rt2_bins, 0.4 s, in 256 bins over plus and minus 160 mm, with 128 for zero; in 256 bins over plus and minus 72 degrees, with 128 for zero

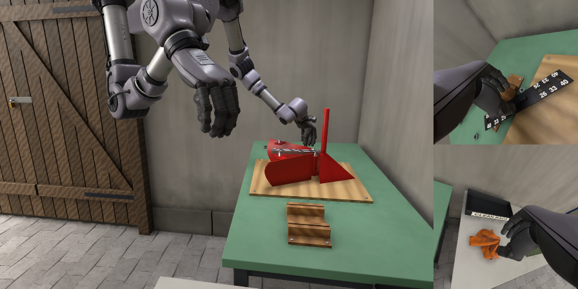R 474 -290 395, 0 0 -100, 100 0 0, 27, tips 15 26 125, 22 68 126, 5 68 125, -13 68 121, -33 69 109. L 193 645 86, 0 -2 -100, -1 -100 2, 36, tips 15 -21 125, 23 -72 125, 5 -72 126, -13 -72 122, -34 -73 109. Base. Camera 831 -650 516, -67 68 -29, 72 69 -3

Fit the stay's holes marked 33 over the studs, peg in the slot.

0 128 128 128 128 128 128 182 128 128 128 128 128 128 128 128 128 128 128 128 128 128 128 128 128 119 128 128 128 158 128 128 128 128 128 128 128 128 128 128 128 128 128 128 128 128 128 128
